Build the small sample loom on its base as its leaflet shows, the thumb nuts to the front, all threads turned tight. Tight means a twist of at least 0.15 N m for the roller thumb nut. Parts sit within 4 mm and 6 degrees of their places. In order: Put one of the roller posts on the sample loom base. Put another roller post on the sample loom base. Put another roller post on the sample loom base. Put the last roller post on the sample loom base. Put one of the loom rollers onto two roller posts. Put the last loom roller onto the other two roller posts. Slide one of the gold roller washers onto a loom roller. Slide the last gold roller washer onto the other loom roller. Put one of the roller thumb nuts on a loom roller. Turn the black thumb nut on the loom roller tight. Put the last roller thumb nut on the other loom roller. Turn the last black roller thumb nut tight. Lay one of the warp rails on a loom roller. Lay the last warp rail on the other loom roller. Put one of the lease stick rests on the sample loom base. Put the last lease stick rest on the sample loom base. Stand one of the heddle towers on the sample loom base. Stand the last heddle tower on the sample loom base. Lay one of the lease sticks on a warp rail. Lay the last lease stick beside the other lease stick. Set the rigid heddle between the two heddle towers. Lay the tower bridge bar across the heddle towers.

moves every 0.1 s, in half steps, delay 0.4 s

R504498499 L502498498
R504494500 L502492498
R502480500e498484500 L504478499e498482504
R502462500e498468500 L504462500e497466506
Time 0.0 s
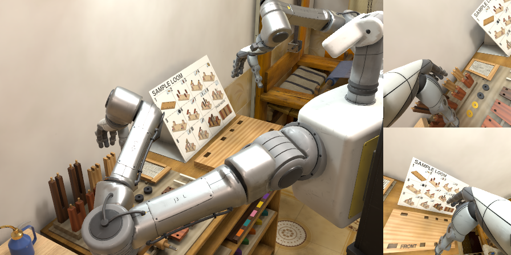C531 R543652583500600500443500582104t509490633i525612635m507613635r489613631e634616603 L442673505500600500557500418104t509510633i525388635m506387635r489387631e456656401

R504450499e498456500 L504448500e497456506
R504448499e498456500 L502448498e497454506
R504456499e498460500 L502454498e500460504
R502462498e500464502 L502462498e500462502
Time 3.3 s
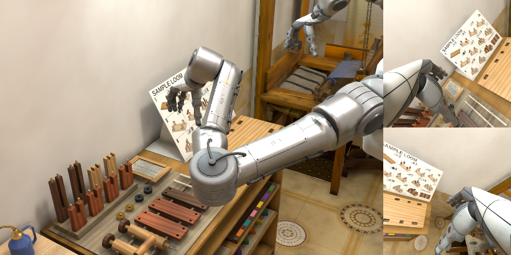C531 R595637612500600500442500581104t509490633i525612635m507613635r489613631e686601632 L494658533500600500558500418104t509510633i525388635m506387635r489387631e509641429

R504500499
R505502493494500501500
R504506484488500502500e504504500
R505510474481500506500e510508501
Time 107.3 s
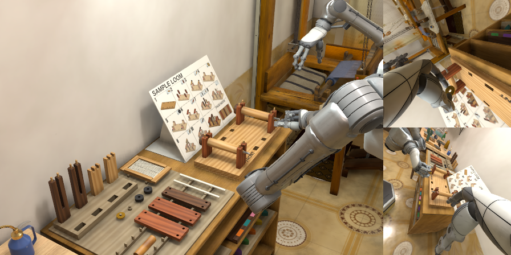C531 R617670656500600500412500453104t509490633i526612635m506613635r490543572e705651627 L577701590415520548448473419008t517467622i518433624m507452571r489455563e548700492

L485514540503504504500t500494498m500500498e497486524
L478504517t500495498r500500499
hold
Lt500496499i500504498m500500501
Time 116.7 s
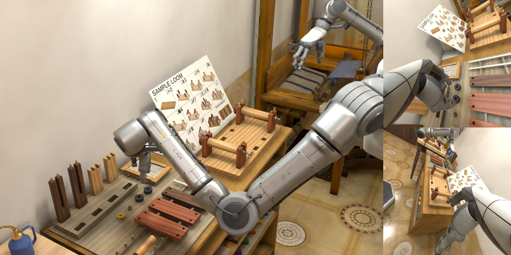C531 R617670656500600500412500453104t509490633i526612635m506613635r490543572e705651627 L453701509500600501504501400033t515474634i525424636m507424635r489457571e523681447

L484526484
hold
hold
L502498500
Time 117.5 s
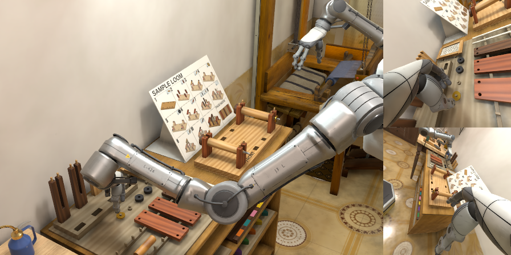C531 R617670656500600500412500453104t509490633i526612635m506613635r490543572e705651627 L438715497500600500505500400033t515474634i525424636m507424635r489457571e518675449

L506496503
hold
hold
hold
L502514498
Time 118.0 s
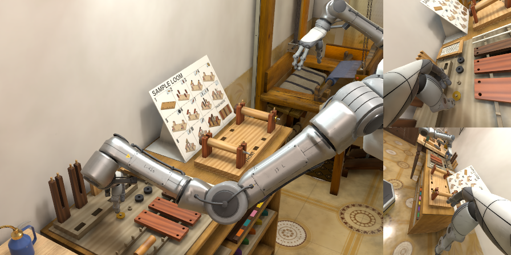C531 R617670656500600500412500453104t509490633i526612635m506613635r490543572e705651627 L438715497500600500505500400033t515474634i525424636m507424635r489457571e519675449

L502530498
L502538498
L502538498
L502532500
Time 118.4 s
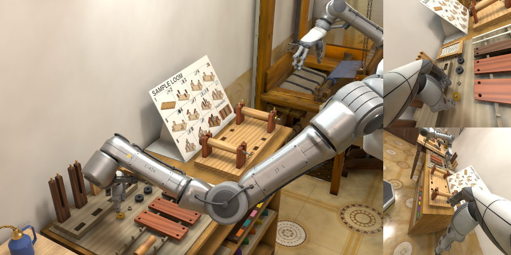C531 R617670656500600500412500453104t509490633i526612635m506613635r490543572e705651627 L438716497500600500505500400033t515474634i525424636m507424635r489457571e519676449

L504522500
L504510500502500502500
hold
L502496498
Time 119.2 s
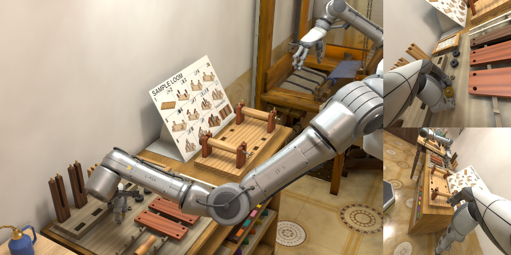C531 R617670656500600500412500453104t509490633i526612635m506613635r490543572e705651627 L438727497500600501505501400033t515474634i525424636m507424635r489457571e520678450

Lt501495500i500505500m500505500
Lt501495500i500506500m500505500
Lt501495500i500506500m500505500
Li500506500m500505500
Lt500501500i500501500m500505500
Lt500498499i500502499m500501499
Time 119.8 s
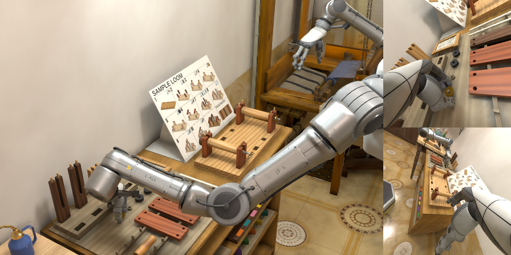C531 R617670656500600500412500453104t509490633i526612635m506613635r490543572e705651627 L438727497500600501505501400025t515470634i525429636m507429635r489457571e520678450

Lt501493498i499504498m500502498r500500498
Lt501491498r500500497
Lt501494498m500502499r500500497
Lt500494499r500500497
Lr500500497
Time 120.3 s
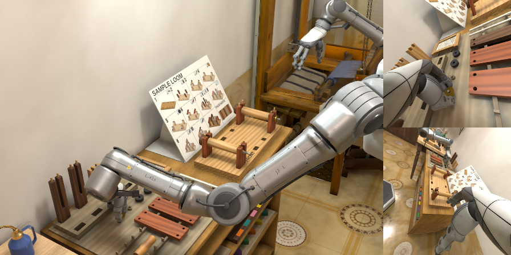C531 R617670656500600500412500453104t509490633i526612635m506613635r490543572e705651627 L438727497500600501504501400022t515470635i526431636m507432636r489457571e520678450

L502488500t500494499r500500497
L504476500t500494499r500499498
L512460501499504506500t500494499r500499498
L524448503500506514500t500493499
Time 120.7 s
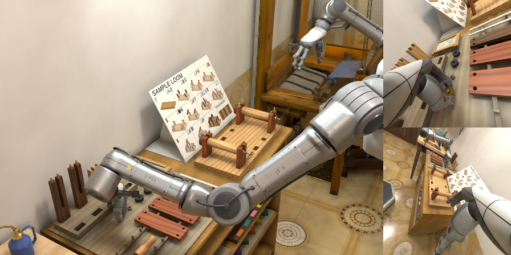C531 R617670656500600500412500453104t509490633i526612635m506613635r490543572e705651627 L438727497500600501505501400021t515468634i525431635m507432635r489456568e520678450

L547436510503510525500t500493498i500505499r500499498
L571432515506514533500t501492498m500503499e558548453
L594452522505518537500t500492498e578562455
L607478529505518539500t500493498r500499499
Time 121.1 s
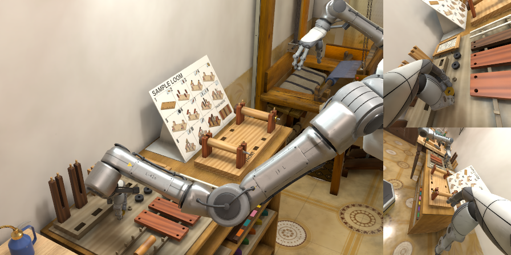C531 R617670656500600500412500453104t509490633i526612635m506613635r490543572e705651627 L439722498498600500503500400021t515468634i525431635m507432635r489456565e521678449

L613496532507518541500t500493498
L615502532507520541500
L615504532507520541500e608556475
L615506532507518541500e613552484
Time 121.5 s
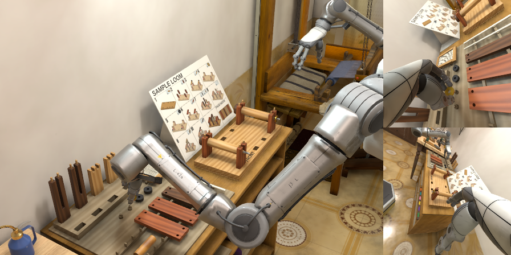C531 R617670656500600499412500453104t509490633i526612635m506613635r490543572e705651627 L454710502472596505492502400020t516468634i526431636m507432635r489455563e538691436

L613506532507518541500e617544486
L613504532505520541500e620534489
L611504532505520541500e624528491
L611506532507518541500
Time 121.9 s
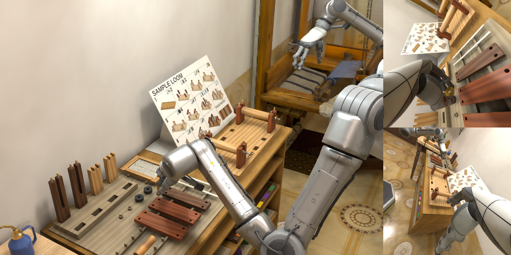C531 R617670656500600499412500453104t509490633i526612635m506613635r490543572e705651627 L477709509445583514478502402020t516468634i526431636m507432635r489454562e561703429

L609506532507518541500
L607506529507518543500e611490467
L607506529505518543500e593476451
L607506531505518541500e571466444
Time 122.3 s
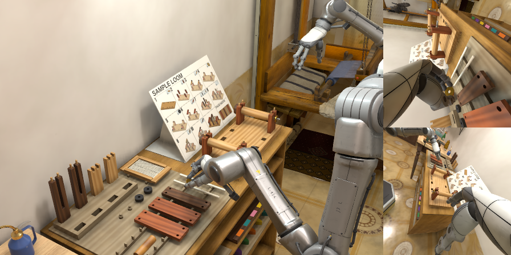C531 R617670656500600499412500453104t509490633i526612635m506613635r490543572e705651627 L499710516426562525465497406020t516468634i526431636m507432635r489454562e588709427

L602506537507518539500e552468454
L599508547505518537500e538478470
L589508559504516533500e526496499
L582508571504516529500e525510525
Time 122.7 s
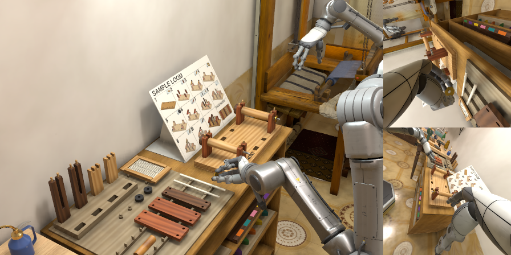C531 R617670656500600499412500453104t509490633i526612635m506613635r490543572e705651627 L522709524414536537456488411020t516468634i526431636m507432635r489454562e609705419

L569506577505514525500e528520548
L555504577504510519500e523522557
L523502561501506510500e496522550
L491500541500504504500e471520535
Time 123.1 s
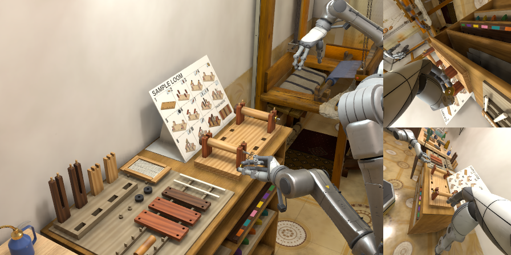C531 R617670656500600499412500453104t509490633i526612635m506613635r490543572e704651627 L542710535413512547451478416020t516468634i526431636m507432635r489454562e618704419

L482502518500504502500e470514516
Le483506504
hold
hold
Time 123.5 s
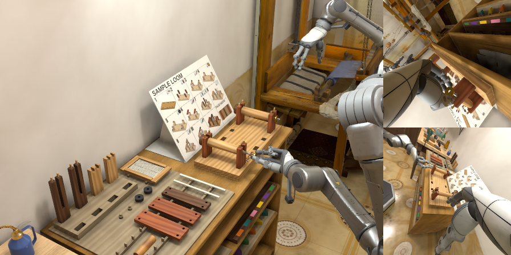C531 R617670657500600499412500453104t509490633i526612635m506613635r490543572e705651627 L551710549415501552449474418020t516468634i526431636m507432635r489454562e621707427

hold
hold
hold
L497502496i498506499m500502500r500500499
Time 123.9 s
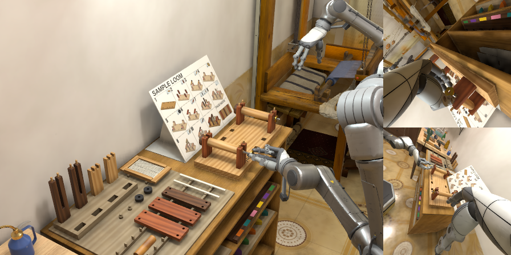C531 R617670656500600499412500453104t509490633i526612635m506613635r490543572e705651627 L549710552416500554448473419020t516468634i526431636m507432635r489454562e618709429

hold
hold
hold
L498498498498500498500
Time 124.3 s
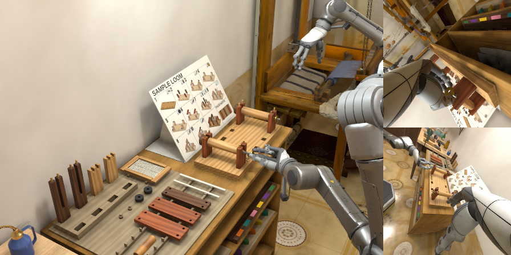C531 R617670656500600499412500453104t509490633i526612635m506613635r490543572e705651627 L548710552416500554448473419020t516468634i526431636m507432635r489454562e618709429

L496496500499500496500
L496496500
L494498499
L492498501
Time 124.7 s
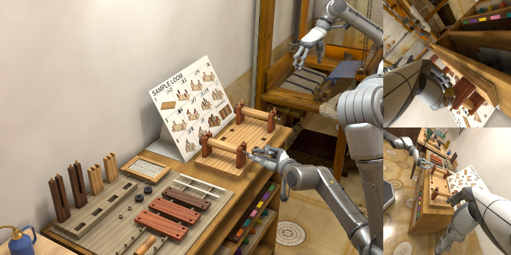C531 R617670656500600499412500453104t509490633i526612635m506613635r490543572e705651627 L548710552416501554448473419020t515468634i525432636m507432635r489454561e617709429

L492500503
L489500505
L487498506
L487498506
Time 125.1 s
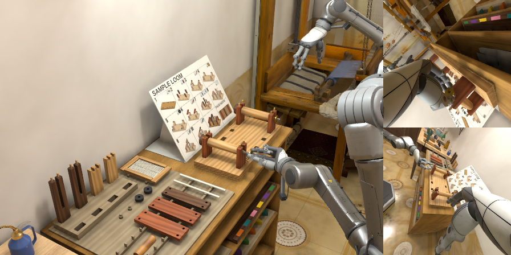C531 R617670656500600499412500453104t509490633i526612635m506613635r490543572e705651627 L547710552416502554448473419020t515468634i525432636m507432635r489454561e616709429

L489500505
hold
L498498498
hold
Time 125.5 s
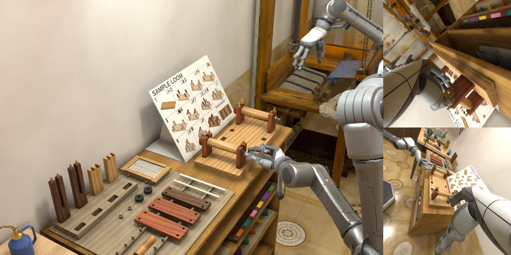C531 R617670656500600499412500453104t509490633i526612635m506613635r490543572e705651627 L545710554416502554448474419020t515468634i525432636m507432635r489454561e612710431

hold
R474502481502492498500t501504501i500498501m500498500 Lt500494499i500504499
R448508465502486498500t501507501i500494501m500495500 Lt500498500i500501500m500501500
R424514450502480498500t502510500i500491500m500492500 Lt500501500i500499500m500499500
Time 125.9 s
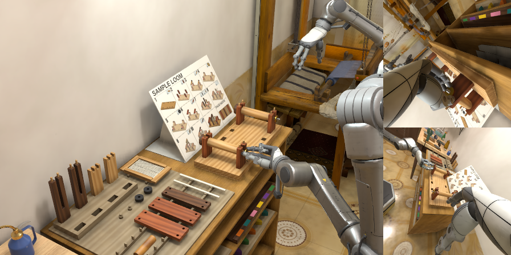C531 R617670656500600499412500453104t509490633i526612635m506613635r490543572e705651627 L544710554416502554448474419020t515468634i525432636m507432635r489454561e612711432

R412516443502476496500t502510500i500491500m500490500 L498500498
R407516438504474497500t502510500m500489500 Lt500501500i500499500m500499500
R407516438504474499500t502510500i500495499m500489500 L502498496t500501500i500499500m500499500
R407516438504472499500t502511500i500493499m500489500 L518498486t500503500i500497500m500497500
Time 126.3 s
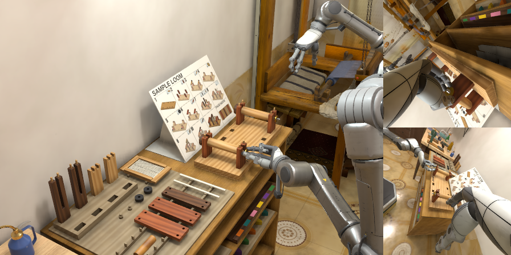C531 R608672651501600501417501445093t510497634i526605637m506608635r490543572e697652627 L544710554416502554448474419022t515469634i526431636m507432636r489454561e612711432

R407516438504472499500t502511500i500491500m500489500 L530498473500498498500t499506500i500492500m500493500r500501503
R409518438504474499500t502511500i500490500m500489500 L522500456501494492500t499505500i500494500m500493500r500501505
R413524441504476499500t502510500i500489500m500488500 L503500440502490484500t500503500i500496499r500502507
R422544448502478498500t500502500i500489500m500495500 L475502426503484474500r500501506
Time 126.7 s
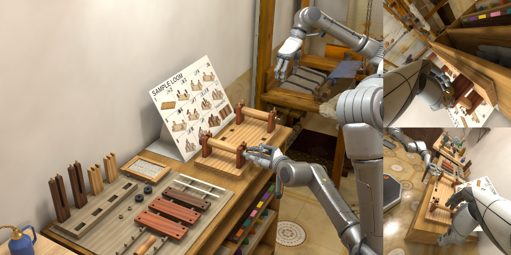C531 R588676638503600503429505430070t512509634i525597635m506594635r490543572e678653626 L545710553416502554448473419025t515471634i526429636m507430636r489454561e613710431

R437562458502482498500t500501500i500495500m500495500 L452502419506478468500r500501505e489482456
R461568473502490500500t500502500i500495500 L436500428505474462500e457490458
R485560488502496500500 L429496441505472460500e442500477
R500536498i500497500m500498500r500500499 L426494465505472458500e440514511
